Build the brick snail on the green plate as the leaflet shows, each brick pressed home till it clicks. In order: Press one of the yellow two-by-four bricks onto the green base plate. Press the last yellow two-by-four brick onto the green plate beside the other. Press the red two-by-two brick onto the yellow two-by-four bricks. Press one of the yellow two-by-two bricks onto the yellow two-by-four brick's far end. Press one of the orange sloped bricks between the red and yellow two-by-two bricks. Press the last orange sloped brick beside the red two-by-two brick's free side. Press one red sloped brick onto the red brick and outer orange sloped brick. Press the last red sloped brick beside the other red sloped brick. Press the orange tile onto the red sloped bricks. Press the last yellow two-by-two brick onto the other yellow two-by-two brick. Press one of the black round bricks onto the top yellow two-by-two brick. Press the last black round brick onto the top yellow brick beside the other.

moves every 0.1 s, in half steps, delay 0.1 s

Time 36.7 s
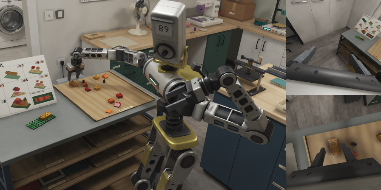C528 R399734726478594525575500567053e482675698 L530636490415552500508513599110e622663495

R498544500500498498500
R498540500
R500526500
hold
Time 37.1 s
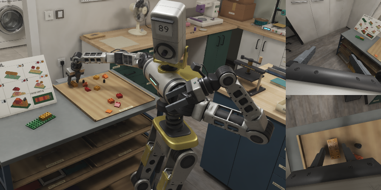C528 R399742726479595524574499567053e480679696 L530636490415552500508513599110e622663495

R500504500
hold
R500500500500500500460
R500500500500500500460
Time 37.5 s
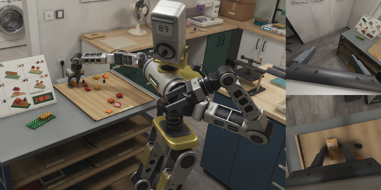C528 R399743726479595525574499567053e480679696 L530636490415552500508513599110e622663495

R500500500500500502460
R500500500500500500490
R500500500500500500490
R500500500500500500490
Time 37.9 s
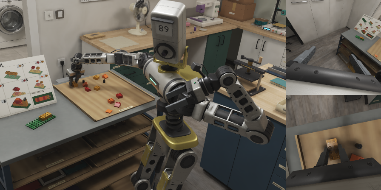C528 R399743726478595525574499567031e480679696 L530636490415552500508513599110e622663495

hold
R500500500
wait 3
R500484500
R500466496500498500500
R500452478500486500500
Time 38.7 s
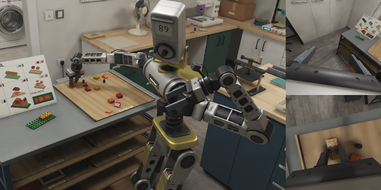C528 R399742726478595524574500567031e480679696 L530636490415552500508513599110e622663495

R499450454498474500500
R503464432498466500500
R504484418500462500500
R503498410500462500500
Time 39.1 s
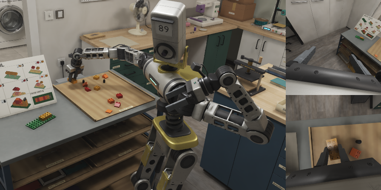C528 R399733717474594520562500579031e484671700 L530636490415552500508513599110e622663495

R503500408498462500500
R503502410498462500500
R503502410500464500500
R499502408500464500500
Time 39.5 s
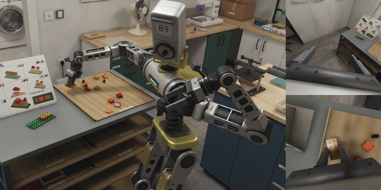C528 R400732697470594512537500593031e486667702 L530636490415552500508513599110e622663495

R495500409498462500500
R493500409498462500500
R491502411500462500500
R487502411500462500500
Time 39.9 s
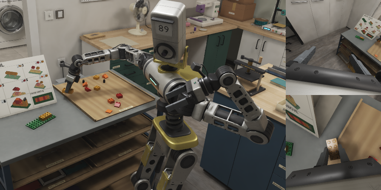C528 R399733678468595503510500599031e484672700 L530636490415552500508513599110e622663495

R483502410500464500500
R476502412500464500500
R475502412500462500500
R472500414498462500500
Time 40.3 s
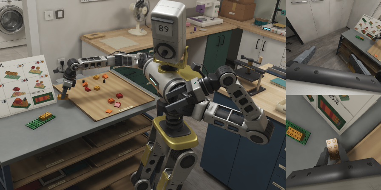C528 R395733658468595495482500598031e478683693 L530636490415552500508513599110e622663495

R468502415500464500500
R466502419500464500500
R462502419500462502500
R460500421500462502500
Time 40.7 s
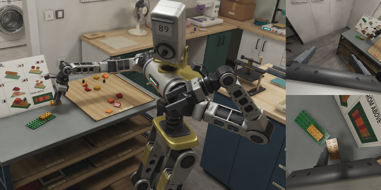C528 R389734640471595486456500590031e468689681 L530636490415552500508513599110e622663495

R458500421500464500500
R458500423500464500500
R460502423500464502500
R461506425500464502500
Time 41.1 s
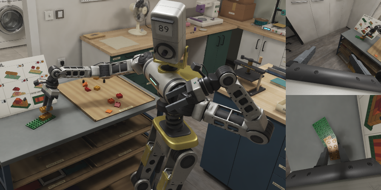C528 R380734623477595478432500574031e457690665 L530636490415552500508513599110e622663495

R463510431500466500500
R474516450500476500500
R486520473500488502500
R493514491500496502500
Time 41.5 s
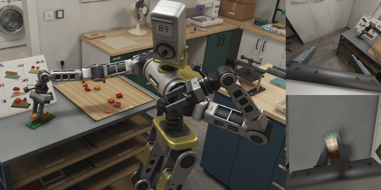C528 R372736609483595473417501556031e450685648 L530636489415552500508513599110e622663495

hold
R500500500500500500500
hold
hold
R500506500
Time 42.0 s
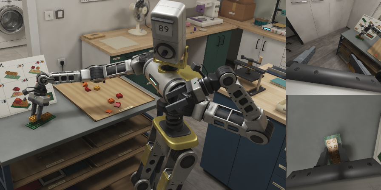C528 R371738607482595473416500554031e449685645 L530636490415552500508513599110e622663495

R500510500
R500516500
R500518502
R502516502
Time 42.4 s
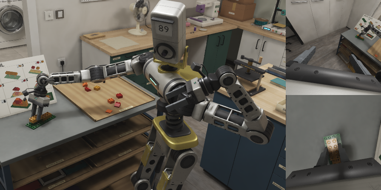C528 R371740607482595473416500554031e450686645 L530636490415552500508513599110e622663495

R502512500
hold
hold
hold
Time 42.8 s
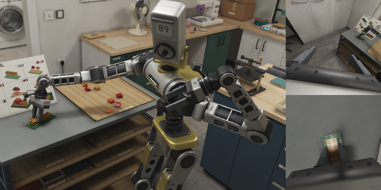C528 R372742608482595473416500554031e450687645 L530636490415552500508513599110e622663495

R498504500
R500508500
R502516500500498498500
R504524502502500496500
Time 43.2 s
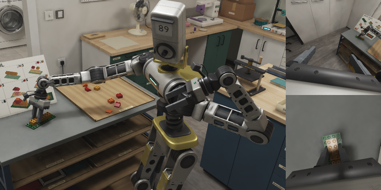C528 R371743607482594473416500554031e450687644 L530636490415552501508513599110e622663495

R506534504
R508542507504500494500
R508546507
R509550509505500492500
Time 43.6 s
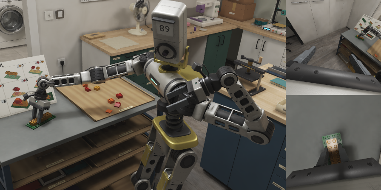C528 R371744607482594473416500554031e450686643 L531636490414552501508513599110e622663495

hold
hold
R508540507504500494500
R506528504502500496500
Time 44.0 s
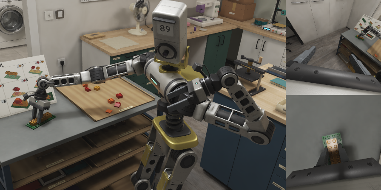C528 R371744607482594472416500554031e449686642 L531636489414552500508513599110e622664495

R504516502
R502504500500500498513
R500502500
hold
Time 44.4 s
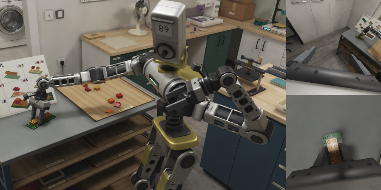C528 R372744608483595472416500554043e450687644 L530636490415552500508513599110e622664495

hold
R500496500
R502484502
R506470506
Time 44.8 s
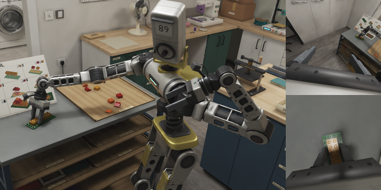C528 R371744607483595472416501554044e450686643 L530636490415552501508513599110e622663495

R524460522500502502500e516516555
R547456538498506502500e532528587
R566468555498510502500
R578484562498510500503
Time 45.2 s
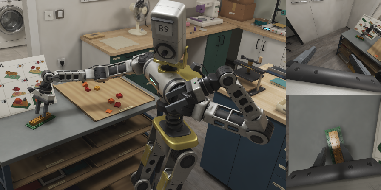C528 R378735613481594472418500557044e453689655 L530636490415552501508513599110e622663495

R583494564498510500500
R583496566498510500500
R585498569498510500500
R585498569496510500504
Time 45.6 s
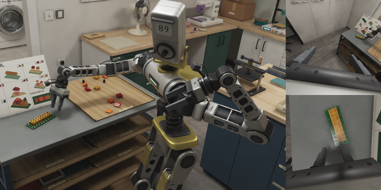C528 R396733627478594473422499563044e467691678 L530636490415552501508513599110e622663495

R583496566496510500500
R581496566498510500500
R576496562498508500500
R568496551498506500500
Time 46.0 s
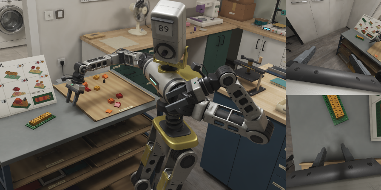C528 R414733642475593474427500568048e483678698 L530636490415552501508513599110e622663495

R569496549498506500500e529324514
R574496558498508502500e531332492
R579494570498512502503
R581494572498512502500
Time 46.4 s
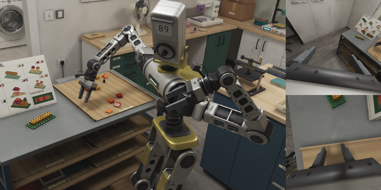C528 R430732653473593474431500572048e491642703 L530636489415552500508513599110e622663495

R581494570500510502500
R581494568500510502500
R583496566500510500500
R583498568498510500500
